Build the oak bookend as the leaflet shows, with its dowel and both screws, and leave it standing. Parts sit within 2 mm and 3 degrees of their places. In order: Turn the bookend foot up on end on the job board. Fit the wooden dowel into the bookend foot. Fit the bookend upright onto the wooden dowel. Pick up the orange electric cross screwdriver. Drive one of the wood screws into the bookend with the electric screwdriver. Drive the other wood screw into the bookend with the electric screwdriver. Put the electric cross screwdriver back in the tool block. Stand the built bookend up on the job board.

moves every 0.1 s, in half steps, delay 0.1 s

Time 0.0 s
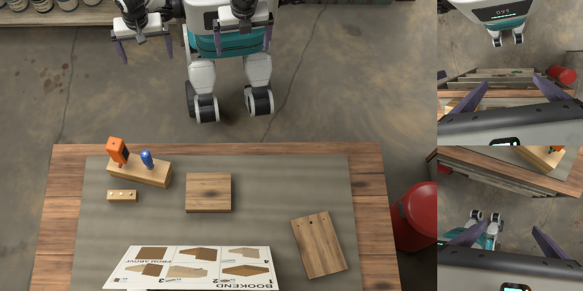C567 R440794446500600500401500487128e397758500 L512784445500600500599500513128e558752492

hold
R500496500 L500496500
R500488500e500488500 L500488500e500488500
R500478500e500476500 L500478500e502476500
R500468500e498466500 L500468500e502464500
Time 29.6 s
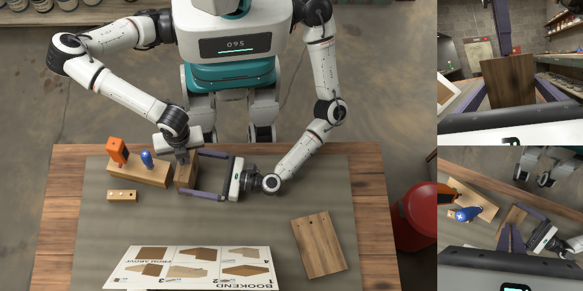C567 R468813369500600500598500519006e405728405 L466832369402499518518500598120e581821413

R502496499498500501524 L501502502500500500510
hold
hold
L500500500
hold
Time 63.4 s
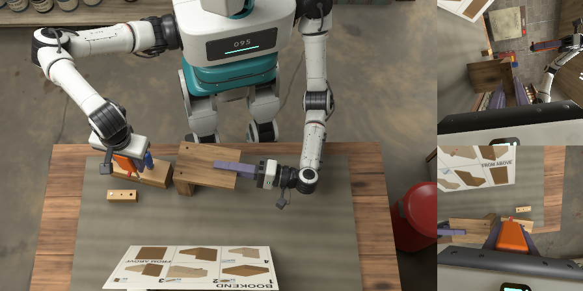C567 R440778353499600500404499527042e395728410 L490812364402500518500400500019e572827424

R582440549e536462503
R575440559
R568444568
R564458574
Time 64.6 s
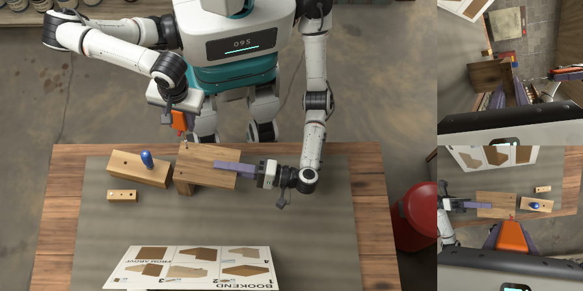C567 R471772378500600500404500527042e406716413 L490812364402500518500400500019e573827424

R500498500
hold
hold
R498498501
hold
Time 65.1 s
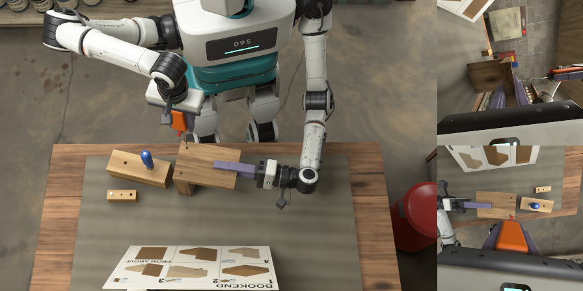C567 R471772378500600500404500527042e406716413 L490812364402500518500400500019e573827424

hold
hold
R501504502
R501510502
R500516500
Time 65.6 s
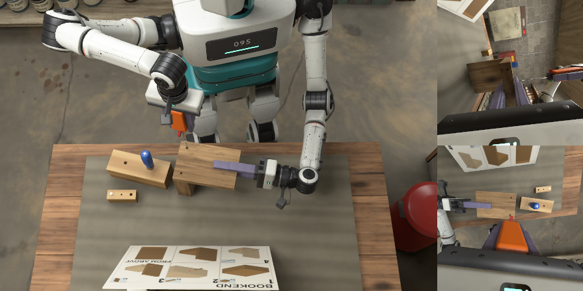C567 R471773378500600500404500527042e405716413 L490812364402500518500400500019e573827424

R500518500
R500520500
R501520502
R499520503
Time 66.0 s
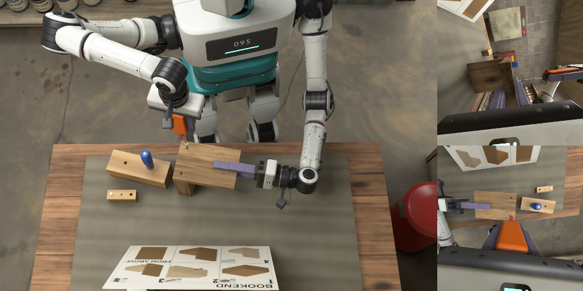C567 R471777378500600500404500527042e405717413 L490812364402500518500400500019e573827424

R500516500
R500514500
R500520500
R500522500
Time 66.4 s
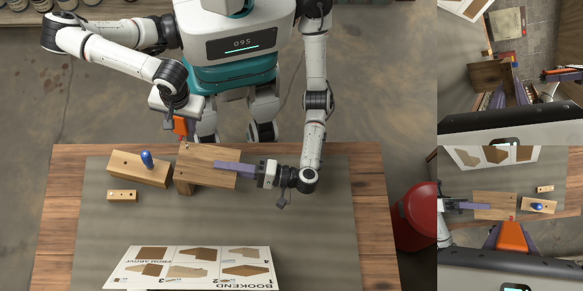C567 R471779378500600500404500527042e404717412 L490812364402500518500400500019e572827424

hold
hold
hold
hold
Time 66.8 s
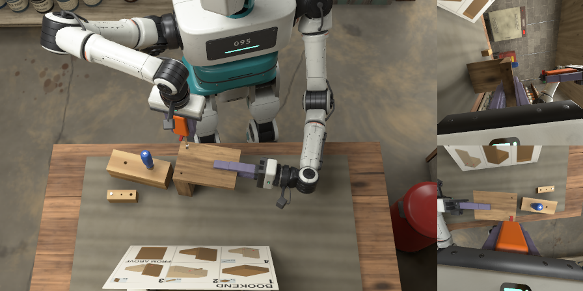C567 R471780378500600499404500527042e404717412 L490812364402500518500400500019e573827424

hold
R498522501
R498524501
R498526501
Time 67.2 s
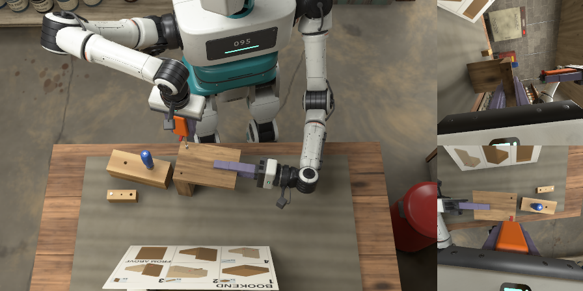C567 R471780378499600499404500526042e404717412 L490812364402500517500400500019e573827424

R498526501
R498528501
hold
hold
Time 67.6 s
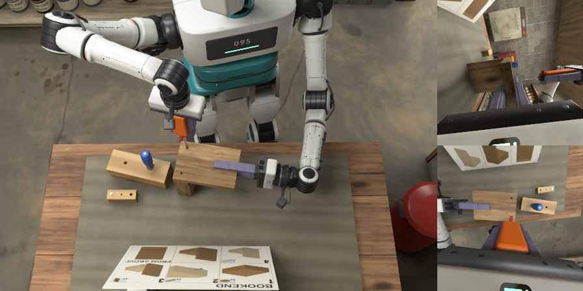C567 R471780378499600499403500526042e404717412 L490812365402500517500400500019e573827424

hold
R498528501
hold
hold
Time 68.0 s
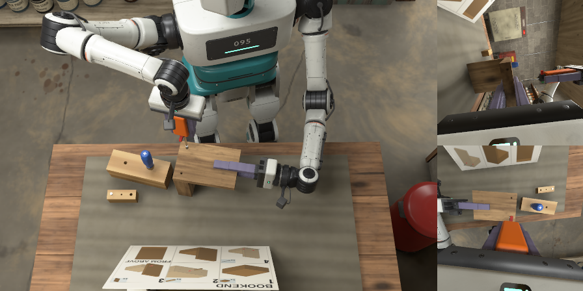C567 R471781378499600499403500526042e404718412 L490812365402500517500400500019e573827424

hold
R500528500
hold
R498528501
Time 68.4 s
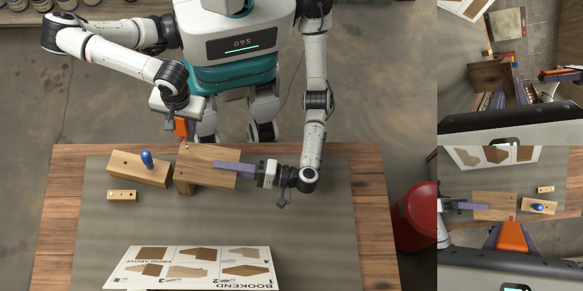C567 R471781378499600499403499526042e404718412 L490812364402500517500400500019e573827424

hold
R498528501
hold
R498528501
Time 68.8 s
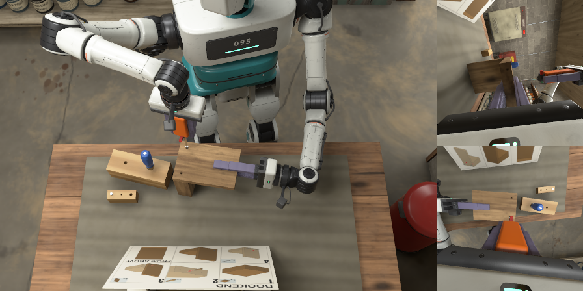C567 R471781378499600499403500526042e404718412 L490812365402500517500400500019e573827424

R498528501
R498528501
R498530501
hold
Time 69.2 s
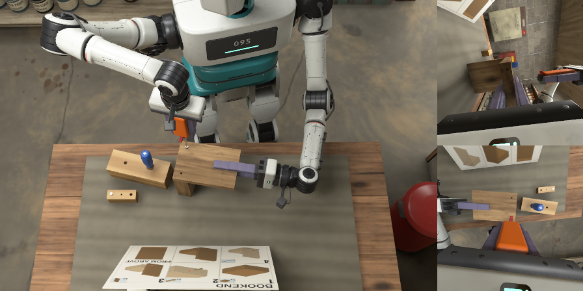C567 R471782378499600499403500526042e404718412 L490812365402500517500400500019e573827424

hold
hold
R498528501
R498530501
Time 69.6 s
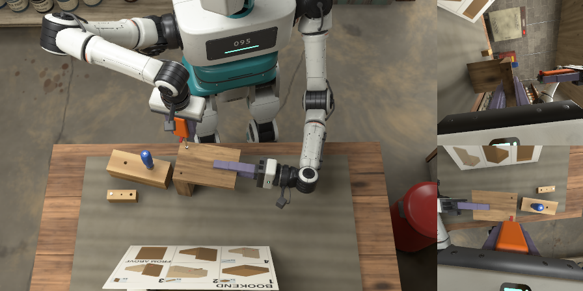C567 R471782378499600499403500526042e404718412 L490812365402500517500400500019e573827424

hold
hold
hold
hold
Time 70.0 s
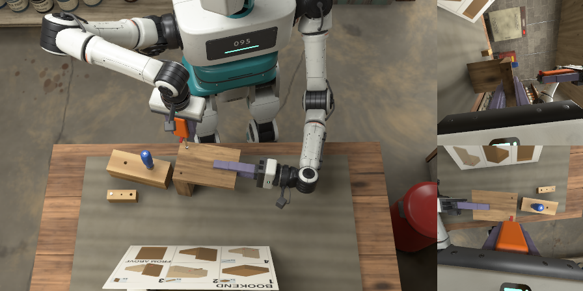C567 R471783378499600499403500526042e404718412 L490812365402500517500400500019e572827424

R500528500
hold
R498528501
R498528501
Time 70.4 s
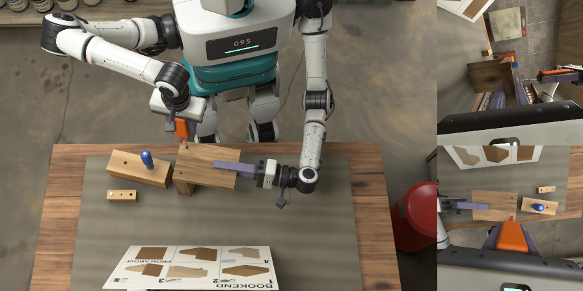C567 R471783378499600499403499525042e404718412 L490812365402500518500400500019e572827424

R498528501
hold
R500528500
R500528500
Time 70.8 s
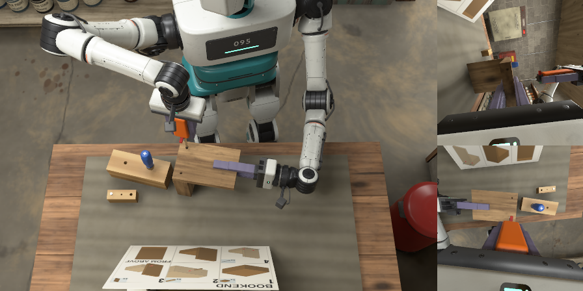C567 R471783378499600499403500525042e404718412 L490812365402500518500400500019e572827424

R498528501
R498528501
R498530501
hold
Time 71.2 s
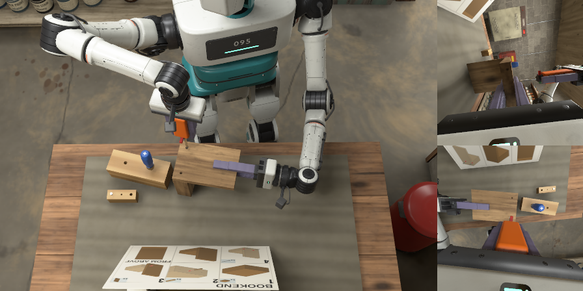C567 R471783378499600499403500525042e404718412 L490812365402500518500400500019e572827424

hold
hold
hold
R500528500
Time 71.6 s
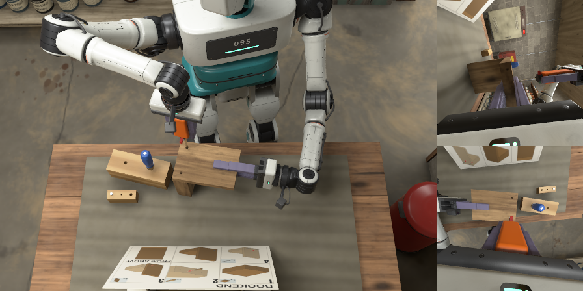C567 R471784378499600499403500525042e404718411 L490812364402500518500400500019e572827424

hold
R498528501
R497530499
hold
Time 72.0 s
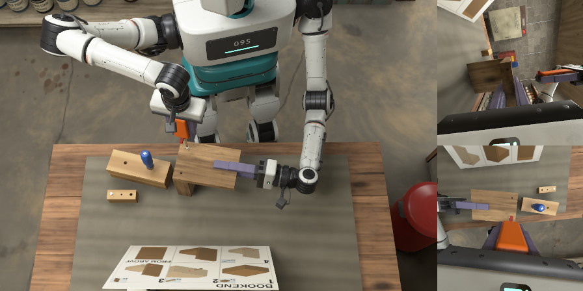C567 R471784378499600499403500525042e404718411 L490812364402500518500400500019e572827424

hold
hold
R498528501
R498528501
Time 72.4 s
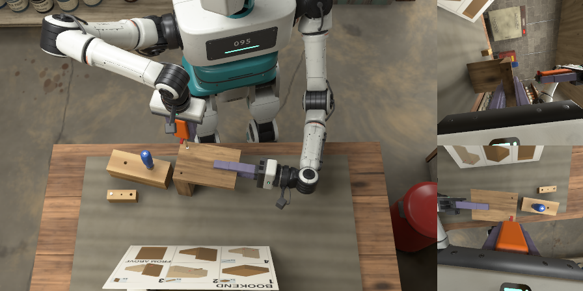C567 R471784378499600499403500525042e404719411 L490812364402500518500400500019e572827424

hold
R497530499
hold
hold
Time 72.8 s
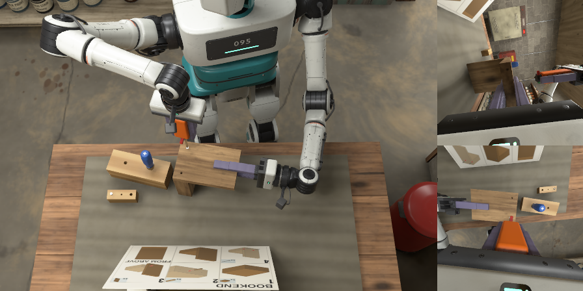C567 R471785378499600499403500525042e404719411 L490812364402500518500400500019e572827424

hold
hold
R498530501
hold
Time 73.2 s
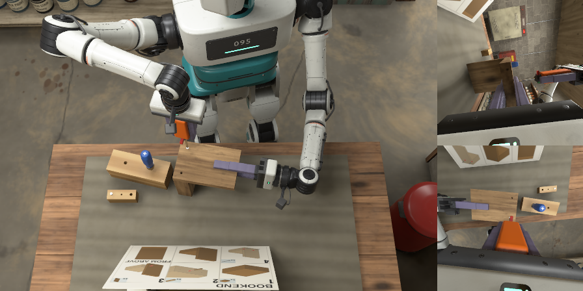C567 R471785378500600500403500525042e404719411 L490812364402500518500400500019e572827424

hold
hold
hold
hold
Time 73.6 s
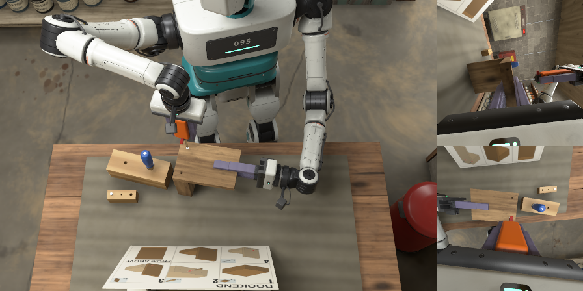C567 R471785378499600499403500525042e404719411 L490812364402500518500400500019e572827424

hold
hold
hold
hold
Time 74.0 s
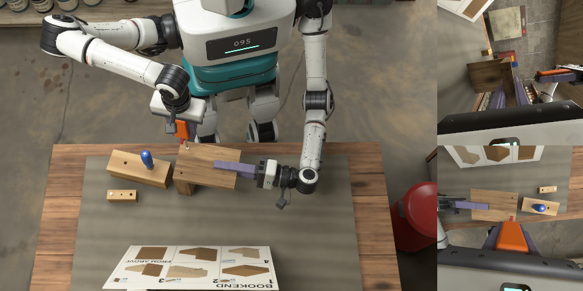C567 R471785378499600499403500525042e404719411 L490812364402500518500400500019e572827424

hold
hold
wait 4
R497502499
R494476496
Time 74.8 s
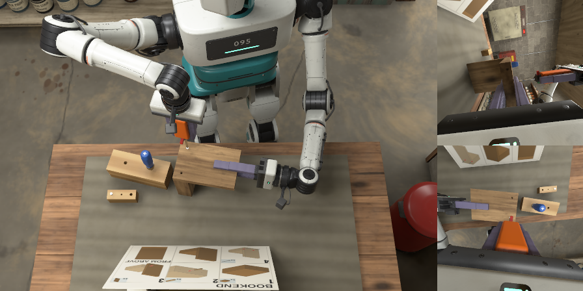C567 R471785378499600500403500525042e404719411 L490812365402500518500400500019e572827424

R483450483
R467440466
R446470444
R429508429
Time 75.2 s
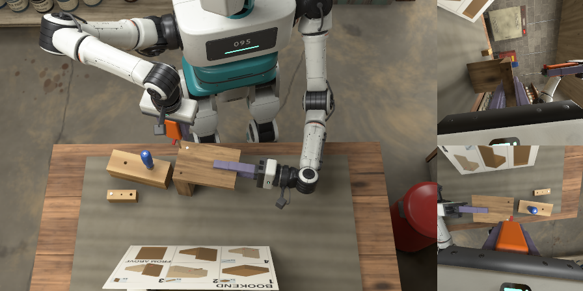C567 R465776372500600500404500527042e403718413 L490812365402501518499400500019e573827424

R416528428
R410532436
R405532449
R398532459e456550509
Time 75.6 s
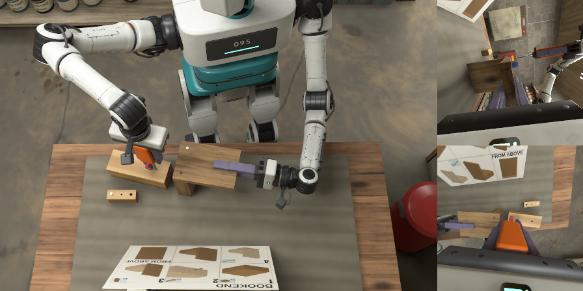C567 R447782357500600501404500527042e397726411 L490812364402500518500400500019e573827424

R394530471
R392532482
R396538492
R403550500
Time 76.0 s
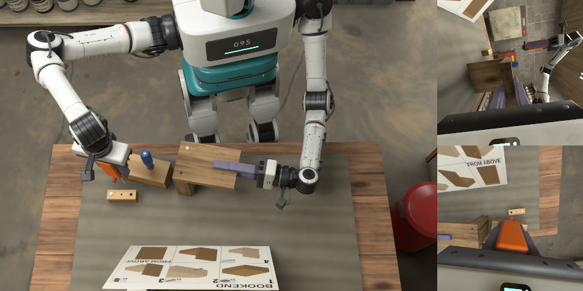C567 R426788352501600500404500527042e387736414 L490812364402500518500400500019e573827424

R430570502
R458584502
R481572501
R494548502
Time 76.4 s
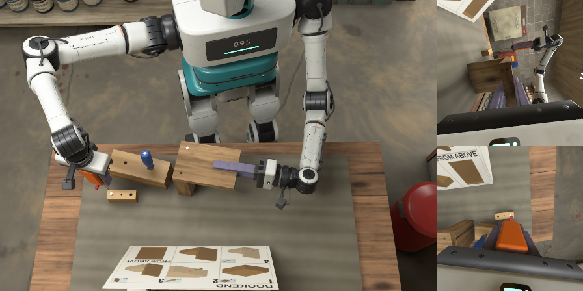C567 R410806352500600501404500527042e379748419 L490812364402500518500400500019e573827424

R501522502
hold
hold
hold
R502504499
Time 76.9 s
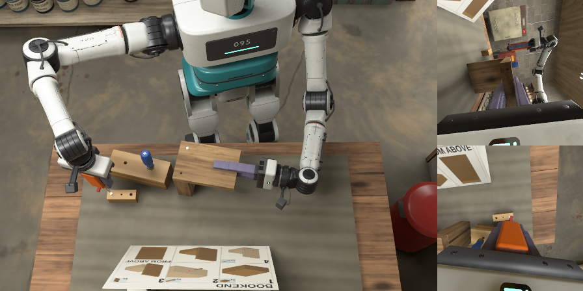C567 R409810352500600500404500527042e378752419 L490812364402500518500400500019e573827424

R502510499
R500510500
R501508502
R501508502
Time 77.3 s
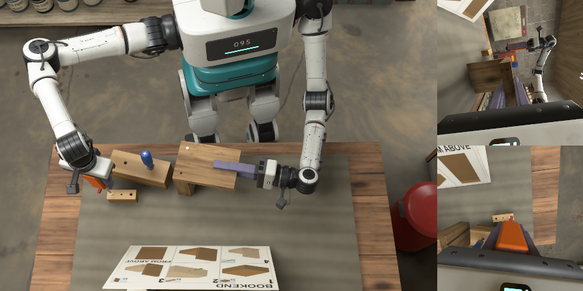C567 R410812352500600500404500527042e378752419 L490812364402500518500400500019e573827424

R500510500
hold
hold
hold
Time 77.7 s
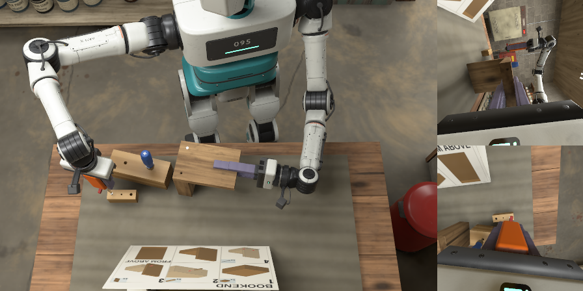C567 R410813352499600500404499527042e378752419 L490812364402500518500400500019e573827424

hold
hold
R498490501
R498472501
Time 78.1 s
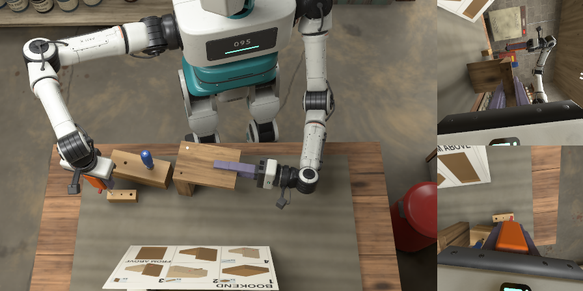C567 R410813352500600500404499527042e378752419 L490812364402500518500400500019e573827424

R500456500e502492499
R503452501
R500454500
R502452499
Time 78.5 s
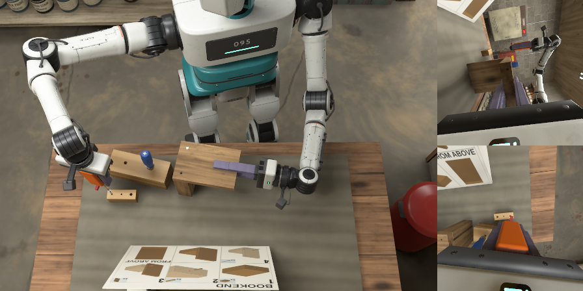C567 R410804352500600500404500527042e378750419 L490812364402500518500400500019e572827424

R516444502
R532434505
R559432507
R579434510
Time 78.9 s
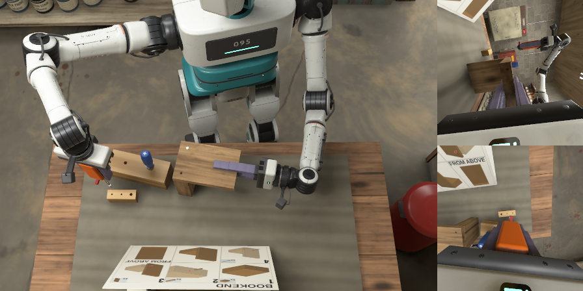C567 R415792352500600500404500527042e381744418 L490812364402500518500400500019e573827424

R591440512
R597444511
R598448513e548452479
R598450513
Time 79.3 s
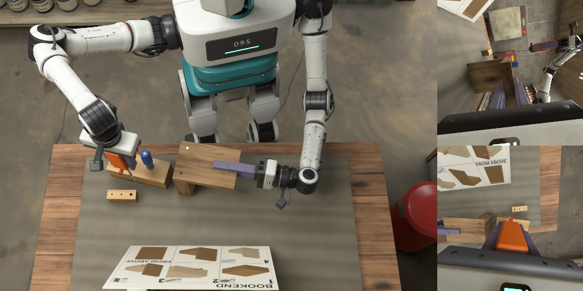C567 R435779355499600500404499527042e391731414 L490812364402500518500400500019e572827424

R597452511
R599454511
R597470511
R588488510
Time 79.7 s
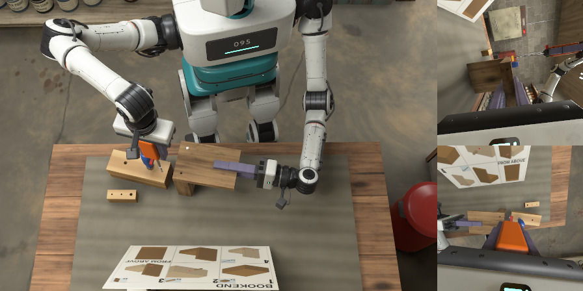C567 R457769357499600500404499527042e404720409 L490812364402500518500400500019e572827424

R554510507
R521526505
R503520501
hold
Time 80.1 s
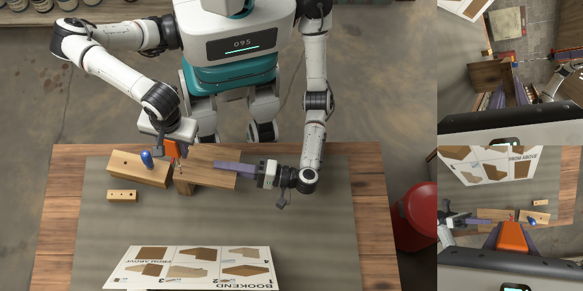C567 R467772359499600500404499527042e411716407 L490812364402500518500400500019e572827424

hold
hold
R497504499
R497512499
R500516500
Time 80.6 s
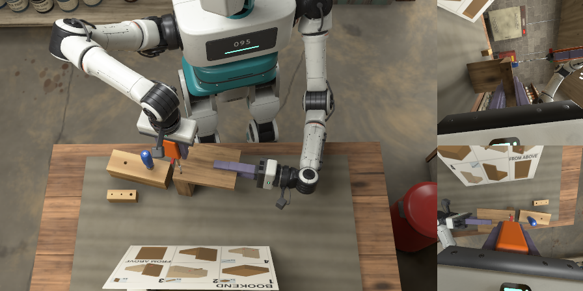C567 R467773358500600500404500527042e411717407 L490812364402500518500400500019e572827424

R500518500
R500520500
R500520500
R501518502
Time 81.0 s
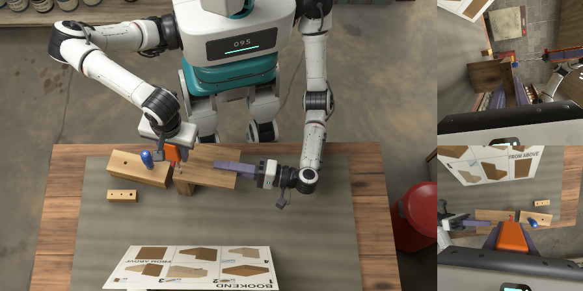C567 R467777358500600500404500527042e410718406 L490812364402500518500400500019e572827424

R501516502
R500516500
R498522501e493514492
Re493514492
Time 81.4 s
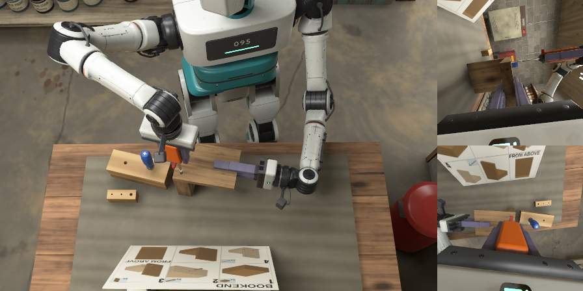C567 R467780358500600499404500527042e409719406 L490812364402500518500400500019e572827424

hold
hold
R498522501
R498522501
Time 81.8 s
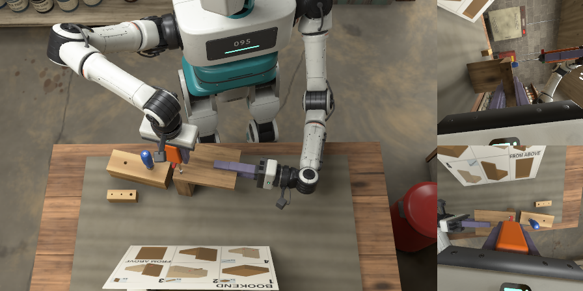C567 R467780358500600499404500526042e409720405 L490812364402500518500400500019e572827424

hold
R498524501
R498526501
R498528501
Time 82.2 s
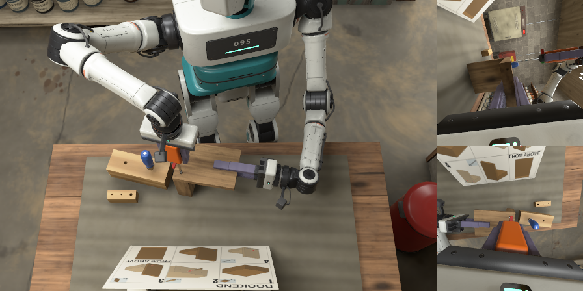C567 R467780358499600499404500526042e409720405 L490812364402500518500400500019e572827424

R500530500
R500532500
hold
L498498501
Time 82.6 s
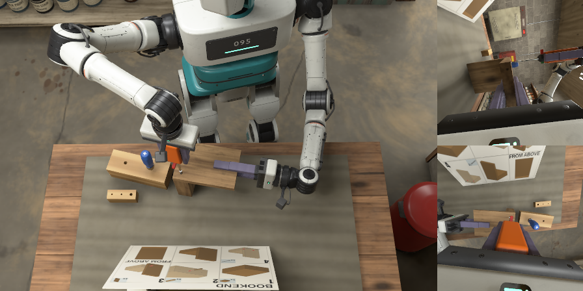C567 R467780358499600499404499526042e409720405 L490812364402500518500400500019e572827424

R498530501
R498532501
hold
hold
